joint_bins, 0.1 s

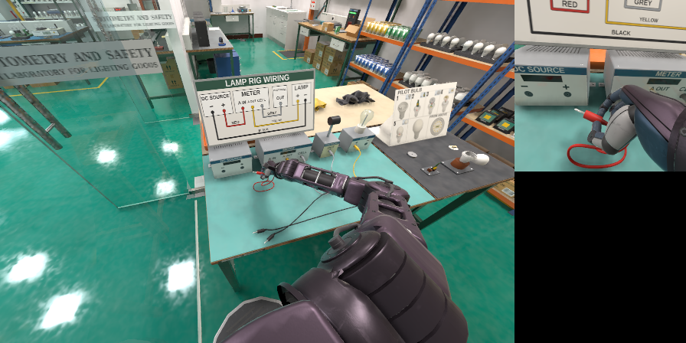R joints 14 62 -32 94 32 -35 91, 521 -353 868, 37 44 -82, 74 -67 -3, 2, tips 17 27 90, 17 47 92, 6 37 53, -9 36 47, -18 35 43. Torso joints 718. Base. Camera 116 -49 1439, 56 -39 -74, -57 -82 0

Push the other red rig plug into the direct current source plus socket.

127 127 132 137 127 110 140 0 127 128 128 128 128 128 128 128 128 128 128 128 128 128 128 128 128 128 128
